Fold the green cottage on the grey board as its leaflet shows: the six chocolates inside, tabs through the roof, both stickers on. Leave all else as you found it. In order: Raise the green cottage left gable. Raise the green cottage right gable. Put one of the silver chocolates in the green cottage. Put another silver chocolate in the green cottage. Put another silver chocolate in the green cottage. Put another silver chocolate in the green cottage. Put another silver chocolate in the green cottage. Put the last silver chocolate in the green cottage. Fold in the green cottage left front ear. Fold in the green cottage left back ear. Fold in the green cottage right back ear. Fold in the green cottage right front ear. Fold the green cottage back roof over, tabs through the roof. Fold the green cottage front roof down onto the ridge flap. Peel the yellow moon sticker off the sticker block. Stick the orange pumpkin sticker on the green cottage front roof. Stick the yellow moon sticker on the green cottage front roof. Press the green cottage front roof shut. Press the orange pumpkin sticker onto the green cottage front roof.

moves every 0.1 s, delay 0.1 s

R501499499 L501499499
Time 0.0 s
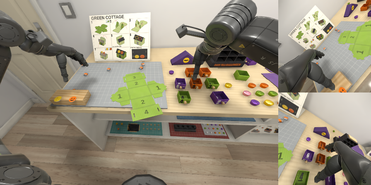C547 R561570345500600500536500593096t515488623i521606624m504606625r487607622l472604602e605544267 L432564344500600500464500407096t515512623i521394624m504394625r487393622l472396602e379563279 E521537

R500495498e499494499 L500495498
R500486497501500500500e498481495 L500487497501500500500e499488497
R500476497e497468492 L500477497e497475493
R500471497e495463491 L500471497e494462490
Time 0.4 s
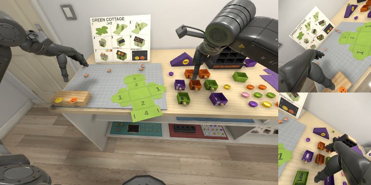C546 R562569347500600501536499593096t515488623i521606624m504606625r487607622l472604602e605541267 L433564346500600501464501407096t515512623i521394624m504394625r487393622l472396602e379562280 E521537

R501472498e493466493 L500471498e492453486
R501473500e493468494 L501473499e495461490
R501478500e494471494 L501477500e501478499
R500481500e494473495 L502480501e504488505
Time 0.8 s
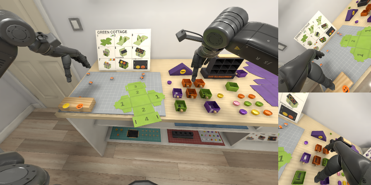C543 R564569353500600500536500593096t515488623i521606624m504606625r487607622l472604602e605539270 L435564352500600501464501407096t515512623i521394624m504394625r487393622l472396602e380558284 E521537

R501484500e495475495 L502483501e503487503
Re496481496 L502489500e500486498
R502498499 Le500492498
R502500499500500500500 L501499499
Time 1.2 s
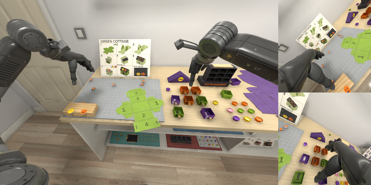C541 R566574357500600500536500593096t515488623i521606624m504606625r487607622l472604602e606540271 L437568357500600500464500407096t515512623i521394624m504394625r487393622l472396602e382562287 E521537

L501499499500500500500
R500497499
hold
L500498498500500500500
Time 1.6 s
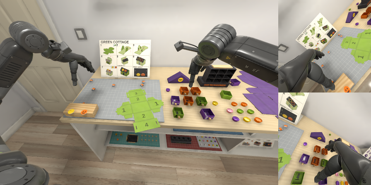C542 R566574357500600500536500593096t515488623i521606624m504606625r487607622l472604602e605540271 L437568356500600500464500407096t515512623i521394624m504394625r487393622l472396602e382562287 E521537

B502506505
B506517514
B511528524
B514539532
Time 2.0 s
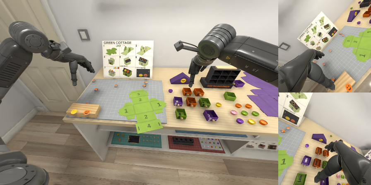C541 R565574357500600501536500593096t515488623i521606624m504606625r487607622l472604602e606540270 L436568357500600500464500407096t515512623i521394624m504394625r487393622l472396602e382562288 E521537

B516547538
B518553543
B519555546
B519555546
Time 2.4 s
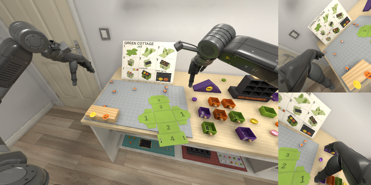C542 R566574357500600500536500593096t515488623i521606624m504606625r487607622l472604602e605540271 L437568356500600500464500407096t515512623i521394624m504394625r487393622l472396602e381562287 E521537

B518551543
B516545538
B513538531
L503497497 B510528522
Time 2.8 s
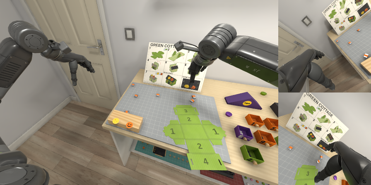C542 R566574356501600500536500593096t515488623i521606624m504606625r487607622l472604602e607540270 L437568356500600500464500407096t515512623i521394624m504394625r487393622l472396602e383562286 E521537

B506516514
hold
R503499497500500501500
hold
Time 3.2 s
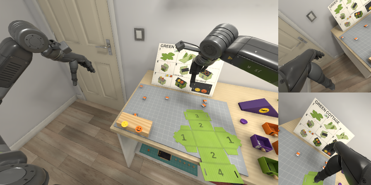C542 R567574356500600500536500593096t515488623i521606624m504606625r487607622l472604602e607540270 L438568356500600500464500407096t515512623i521394624m504394625r487393622l472396602e382562287 E521537

R499499500
hold
hold
hold
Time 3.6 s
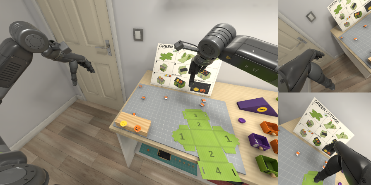C542 R566574357500600500536500593096t515488623i521606624m504606625r487607622l472604602e605540271 L437568357500600500464500407096t515512623i521394624m504394625r487393622l472396602e382562287 E521537

hold
hold
hold
E499500
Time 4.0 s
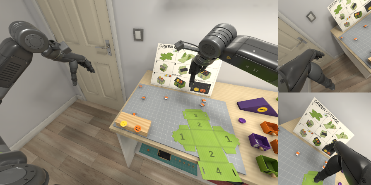C542 R566574357500600500536500593096t515488623i521606624m504606625r487607622l472604602e605540271 L437568356500600500464500407096t515512623i521394624m504394625r487393622l472396602e382562287 E521537

E486505
E461514
E434524
E421528
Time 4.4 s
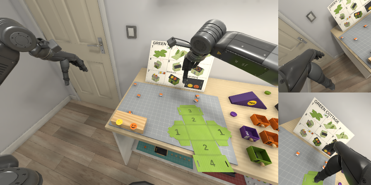C544 R549573364500600500524500597096t515488623i521606624m504606625r487607622l472604602e599539284 L421567347500600500476500403096t515512623i521394624m504394625r487393622l472396602e375561272 E514540

E432525
E457516
hold
hold
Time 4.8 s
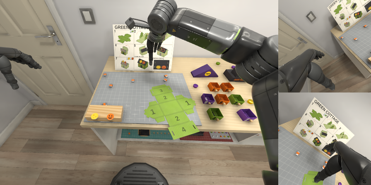C549 R516571372500600500501500600096t515488623i521606624m504606625r487607622l472604602e583537306 L395565326500600500499500400096t515512623i521394624m504394625r487393622l472396602e368559242 E500545

hold
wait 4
Li499500500m500513500r500505501
Li496500500m500539491r500528499l501515506
Li495500500m501557468r501560478l505546502
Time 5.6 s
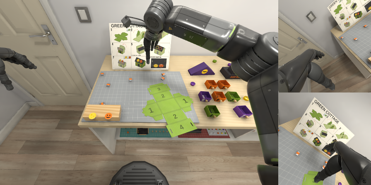C550 R515571372500600500500500600096t515488623i521606624m504606625r487607622l472604602e583537306 L395565325500600500500500400096t515512623i521394624m504401625r487396622l472396602e368559241 E500545

Li495500500m502548453r502560452l507564478
Lm502524459r503536447l506549454
Lm501506478r502509465l503521458
Ll500500478
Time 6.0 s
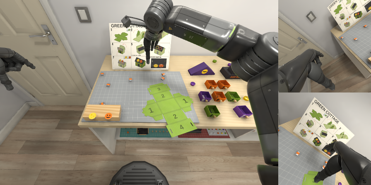C550 R515571372500600500500500600096t515488623i521606624m504606625r487607622l472604602e583537306 L395565325500600500500500400072t515512623i515395624m506456578r490460573l478463574e368559241 E500545

Ll500499493
Lm500500499r500500499l500499497
Ll501500498
hold
Ri499500500m500495500r500499500 Ll501500499
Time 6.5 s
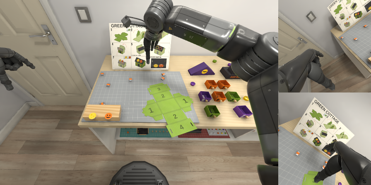C550 R515571372500600500500500600096t515488623i521606624m504606625r487607622l472604602e583537306 L395565325500600500500500400072t515512623i515395624m506456574r490460566l478461560e368559241 E500545

Ri497500500m500471496r500482501l500495503
Ri495500500m501446477r501452490l503467506
Ri495500500m502446460r502437461l507440489
Rm502467455r502454449l507441460
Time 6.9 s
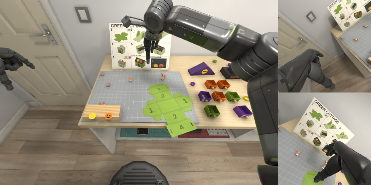C550 R515571372500600500500500600077t515488623i517605624m505555605r488559611l476571608e583537306 L395565325500600500500500400072t515512623i515395624m506456574r490460566l479461560e368559241 E500545

Rm501489470r502480458l502468454
Rm500499488r501497482l501494468
Rm500499496l501501491
Rr500501495l501501496
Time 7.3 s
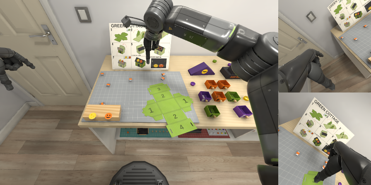C550 R515571372500600500500500600072t515488623i515605624m506544576r490539570l478539562e583537306 L395565325500600500500500400072t515512623i515395624m506456574r490460566l479461560e368559241 E500545

Rr500501496
Rr500500498l500500498
Rr500500499l500500499
R500500498500500501500
R498501497499500503500
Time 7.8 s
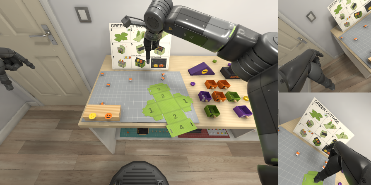C550 R515571372500600500500500600072t515488623i515605624m506543574r490540566l479539560e583537306 L395565325500600500500500400072t515512623i515395624m506456574r490460566l479461560e368559241 E500545

R496502495497499505500
R493504492496498508500e503502500
R490505489495498510500e505502499
R487505486493498513500e506503499
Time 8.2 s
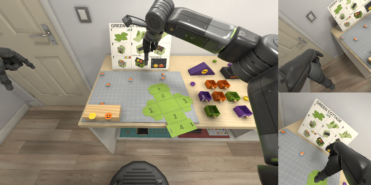C550 R510573368488599493497507600072t515488623i515605624m506543574r490540566l479539560e584538306 L395565325500600500500500400072t515512623i515395624m506456574r490460566l479461560e368559241 E500545

R484505484491498516500e507506499
R483504482490499518500e509506498
R481501480488500521500e511507497
R480498477486500523500e512509497
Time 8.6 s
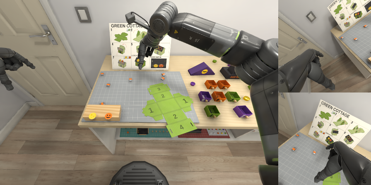C550 R503575362466592480493518598072t515488623i515605624m506543574r490540566l479539560e588540305 L395565325500600500500500400072t515512623i515395624m506456574r490460566l479461560e368559241 E500545

R479495475484500526500e513512497
R479489474483502527500e515511495
R481483474481504529500e515511495
R483477475479505531500e516511494
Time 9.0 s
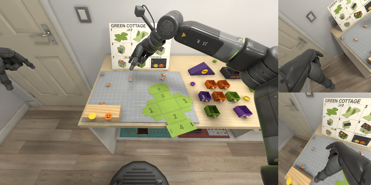C550 R493570350435566463485537592072t515488623i515605624m506543574r490540566l479539560e594545303 L395565325500600500500500400072t515512623i515395624m506456574r490460566l479461560e368559241 E500545

R486471478476506532500e518512492
R491466482474507533500e517512492
R497462486472509533500e518513491
R504460491470510533500e519514490
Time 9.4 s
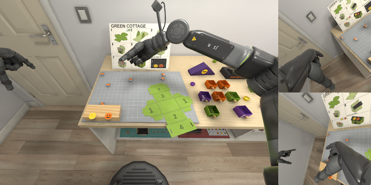C550 R487555343411514456472558576072t515488623i515605624m506543574r490540566l479539560e601549300 L395565325500600500500500400072t515512623i515395624m506456574r490460566l479461560e368559241 E500545

R511458497469511533500e520513488
R518460504468512532500e520513487
R525462510467513532500e520512486
R531468515465513530500e520513485
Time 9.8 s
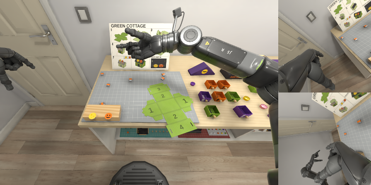C550 R493536345412457479453571553072t515488623i515605624m506543574r490540566l479539560e609554295 L395565325500600500500500400072t515512623i515395624m506456574r490460566l479461560e368559241 E500545

R536475520464513529500e519512484
R540483522463514528500e519512483
R542494523463514526500e519511482
R544504523461514524500
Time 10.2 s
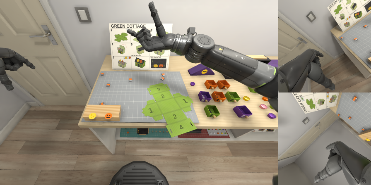C550 R509528356436428527433569526072t515488623i515605624m506543574r490540566l479539560e617558288 L395565325500600500500500400072t515512623i515395624m506456574r490460566l479461560e368559241 E500545

R544514521461513522500
R543523517461513520500
R541532513460513518500e516507480
R537539506460512516500e515506480
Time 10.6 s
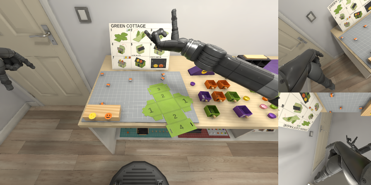C550 R528538366466443574417556505072t515488623i515605624m506543574r490540566l479539560e624561280 L394565325500600500500500400072t515512623i515395624m506456574r490460566l479461560e368559241 E500545

R532545499460511514500e515504480
R529547492461510512500e514503480
R525549485461509510500e512503481
R521549477462507509500e511502481
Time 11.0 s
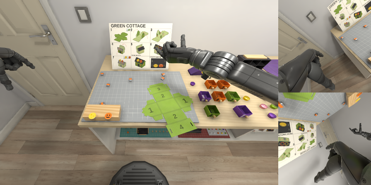C550 R541559364485488598408539491072t515488623i515605624m506543574r490540566l479539560e630562272 L394565325500600500500500400072t515512623i515395624m506456574r490460566l479461560e368559241 E500545

R517548470463506508500e511500481
R514545465465506507500e510499482
R511540462466505505500e510498483
R509536459468503504500e508498484
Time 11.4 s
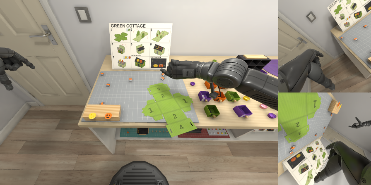C550 R547580350492537593404522483072t515488623i515605624m506543574r490540566l479539560e634562264 L394565325500600500500500400072t515512623i515395624m506456574r490460566l479461560e368559241 E500545

R507531458470502503500e507499485
R505527457472501503500e506499486
R504522458474501502500e505500488
R503518460477500502500e504499489
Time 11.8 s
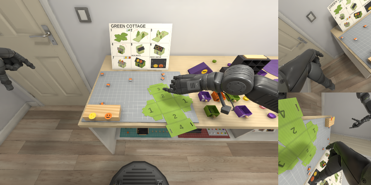C549 R549593332492570571403510478072t515488623i515605624m506543574r490540566l479539560e636562258 L394565325500600500500500400072t515512623i515395624m506456574r490460566l479461560e368559241 E500545

R503514463480499501500
R503510467482499501500
R502507471484499500500
R501505476487499500500
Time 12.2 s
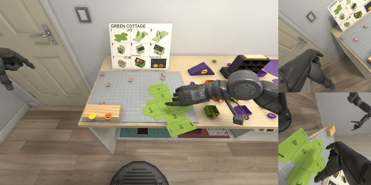C549 R550598317490585551403503476072t515488623i515605624m506543574r490540566l479539560e638561254 L394565325500600500500500400072t515512623i515395624m506456574r490460566l479461560e368559241 E500545

R501504481490500500500
R501502486493500501500
R501501491496500500500
R501500496498500500500
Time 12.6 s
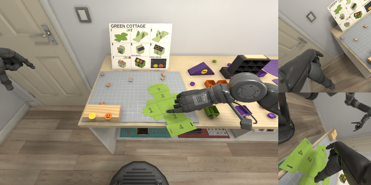C549 R550600310489590542403500475072t515488623i515605624m506543574r490540566l479539560e638560252 L394565325500600500500500400072t515512623i515395624m506456574r490460566l479461560e368559241 E500545

hold
hold
hold
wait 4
L503501501
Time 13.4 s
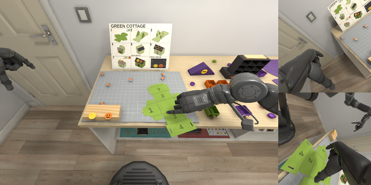C549 R550600310490591541403500475072t515488623i515605624m506543574r490540566l479539560e638560252 L394565325500600500500500400072t515512623i515395624m506456574r490460566l479461560e368559241 E500545

L507504504500502499500
L514509508500504498500e502508508
L521515512500507496500e503510511
L530519515500509495500e505513517
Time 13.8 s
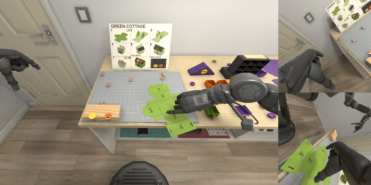C549 R550600310490591541403500475072t515488623i515605624m506543574r490540566l479539560e638560253 L400569328503600500494500400072t515512623i515395624m506456574r490460566l479461560e368562244 E500545

L539521518500511495500e507517522
L549522520500513495500e510516528
L559523520500516494500e512515531
L568523517500518494500e515514535
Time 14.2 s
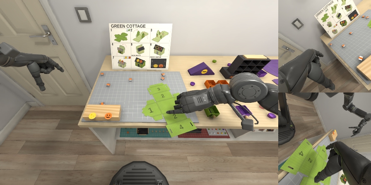C549 R550600310490591541403500475072t515488623i515605624m506543574r490540566l479539560e638560252 L419578336510599498476501403072t515512623i515395624m506456574r490460566l479461560e372569255 E500545

L576521514501520495500e518512538
L582518509502521496500e522509540
L586516503502523497500e525505542
L587515496502524498500e528500542
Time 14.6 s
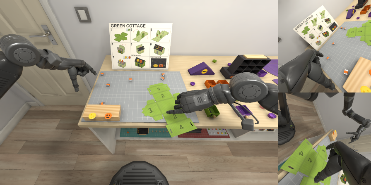C550 R550600310490591541403500475072t515488623i515605624m506543574r490540566l479539560e638560252 L456587339515599495445504417072t515512623i515395624m506456574r490460566l479461560e381572272 E500545

L585514489503524500500e529496541
L581513482503523501500e531491539
L575514476503523502500e532488537
L566514473503521503500e531486532
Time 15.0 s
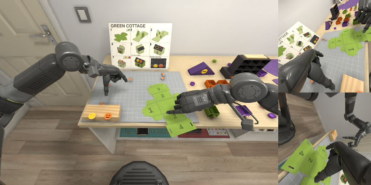C550 R550600310490591541403500475072t515488623i515605624m506543574r490540566l479539560e638560252 L485592333511599494423505436072t515512623i515395624m506456574r490460566l479461560e394569288 E500545

L556515472503520504500e530484528
L546514472503518505500e528482524
L537514473503516505500e526483520
L528513477502513505500e522485516
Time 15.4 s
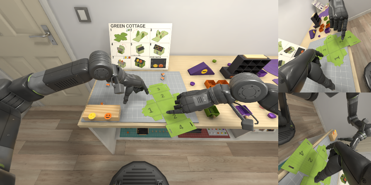C550 R550600310490591541403500475072t515488623i515605624m506543574r490540566l479539560e638560252 L505599322502600497409500459072t515512623i515395624m506456574r490460566l479461560e406562299 E500545

L519511481502510504500e517487511
L512509486502507503500e513490508
L507505491501505501500e507494504
L503502495
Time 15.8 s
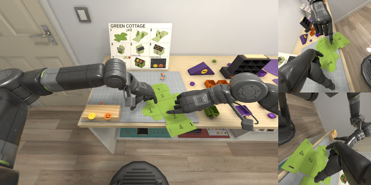C550 R550600310490591541403500475072t515488623i515605624m506543574r490540566l479539560e638560252 L511603316497600499405496469072t515512623i515395624m506456574r490460566l479461560e411558302 E500545

L500499499
L499500499500500500500
hold
hold
hold
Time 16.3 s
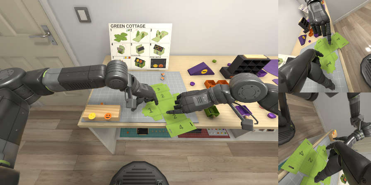C550 R550600310489591541403500475072t515488623i515605624m506543574r490540566l479539560e638560252 L511603316497600499405496470072t515512623i515395624m506456574r490460566l479461560e412558302 E500545

hold
L498498499
hold
L498498499
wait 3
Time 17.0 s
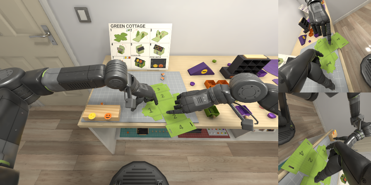C550 R550600310489591541403500475072t515488623i515605624m506543574r490540566l479539560e638560252 L511603316497600499405496470072t515512623i515395624m506456574r490460566l479461560e411558302 E500545

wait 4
R499500499i500498501 L499501499i500502501
R499507499t500506502i500490502 L499509499t500494502i500512502
R499515500500499500500t500511502i500489502 L499519499t500489502i500517499
R499522500t500511501i500488501 L498528499t500489501i500514497
R499523499t500511500i500496500 L498531500t500489500i500510491
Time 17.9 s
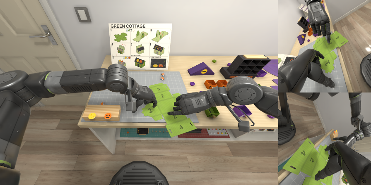C550 R550606310489591541403500474056t515497625i515594626m506543574r490540566l479539560e638562252 L511610316497600499405496470054t515503625i515411624m506456574r490460566l479461560e411562302 E500545

R499515499t500502499i500497499 L499520500t500492496i501510484
Rt500503500 L499507499t500491491i501511486
R499500499t500507500i500491500m500500499r500500499l500500499 L499499499501500500500t500488483i501510491
Rt500502500i500499500m500501500r499500500l501500500 Lt500490485i501509498
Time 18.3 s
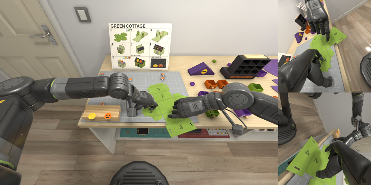C550 R550610310489591541403500474048t515503625i515589625m506543574r490540566l479539559e638563252 L511616316497600499405496470035t516490616i516424608m506456574r490460566l479461560e411565301 E500545

Rr500500501 L499499499t501488490i501504500
Ri500504500r500500501l500500501 Lt500494498i500501500
Lt500495499i501506498m500500499r500500499l500500499
Rm500499500 Lt500500499i500502500m500501500r500500499l501500500
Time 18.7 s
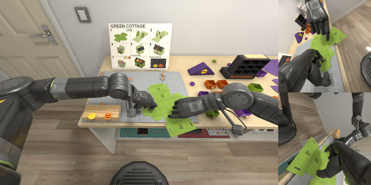C550 R550610310489591541403500474049t515503624i515590625m506544574r490540567l479539560e638563252 L511616316496600499405496470022t516480607i517429607m506456574r490460566l479461560e411565301 E500545

Lt501497499r501500500l501500500
Lm500500501r500500501l500500501
Lt501497500
Lt500495499i501505498m500500499r499500499l500500499
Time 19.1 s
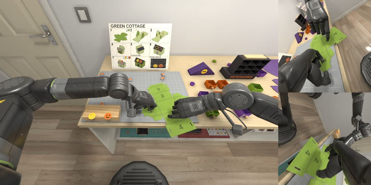C550 R550610310489591541403500474048t515503624i515590625m506543574r490540567l478539560e638563252 L511616316496600499405496470018t517477606i517431608m506457575r490460566l479461560e411565301 E500545

Lt500499500i500499500m500500499r500500499l500500499
Li500499500m500499500
Lm500500501r500500501
hold
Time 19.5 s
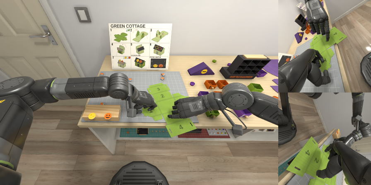C550 R550610310489591541403500474048t515503624i515590625m506543574r490540567l478539560e638563252 L511616316496600499405496470017t517476606i517431607m506457575r490460566l479461559e411565301 E500545

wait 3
R498498499
hold
R498498499
hold
hold
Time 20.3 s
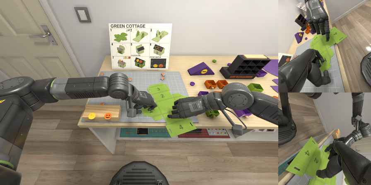C550 R549610310489591541403500474048t515503624i515590625m506543574r490540567l478539560e638563252 L511616316496600499405496470017t517476606i517431607m506457575r490460566l479461559e411565301 E500545

Li503506503
Li503509499
Li503511495
Li502511494
Li501510493
